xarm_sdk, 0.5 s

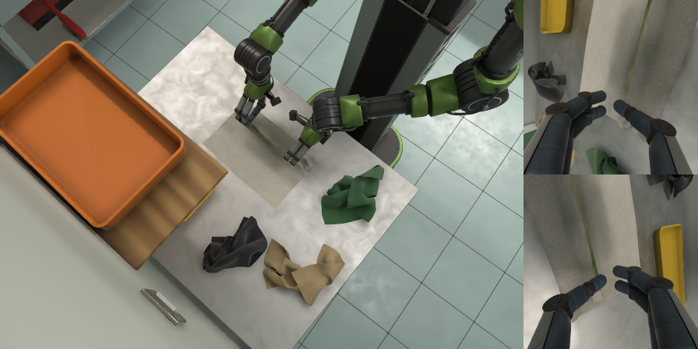R 351 -185 880, 58 12 -81, 82 -11 57, 9, tips 0 -14 143, 12 11 145, -12 12 145. L 350 -8 881, 58 -11 -81, -81 -11 -57, 9, tips 0 12 144, 12 -15 146, -12 -13 145. Base. Camera 729 210 2141, -21 -19 -96, -66 75 0
right.set_servo_cartesian([350.6, -184.8, 880.1, 144.9, -9.6, 88.7])
right.set_gripper_position(62)
right.move_thumb(0.0, -14.4, 143.4)
right.move_index(11.5, 11.5, 145.1)
right.move_middle(-11.5, 12.2, 145.0)
left.set_servo_cartesian([350.1, -8.5, 880.8, -144.8, -9.1, -88.4])
left.set_gripper_position(63)
left.move_thumb(0.0, 12.5, 143.8)
left.move_index(11.5, -14.7, 145.7)
left.move_middle(-11.5, -13.1, 145.4)
base.move(0.0, 0.0, 0.0)

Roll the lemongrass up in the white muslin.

right.set_servo_cartesian([352.5, -175.5, 875.4, 129.2, -15.2, 90.1])
right.set_gripper_position(92)
right.move_thumb(0.0, -16.1, 145.4)
right.move_index(11.5, 15.3, 146.3)
right.move_middle(-11.5, 14.9, 146.4)
left.set_servo_cartesian([352.1, -17.3, 875.4, -129.2, -15.1, -89.9])
left.set_gripper_position(94)
left.move_thumb(0.0, 16.4, 145.7)
left.move_index(11.5, -15.4, 146.9)
left.move_middle(-11.5, -14.7, 146.7)
base.move(0.1, 0.0, 0.0)
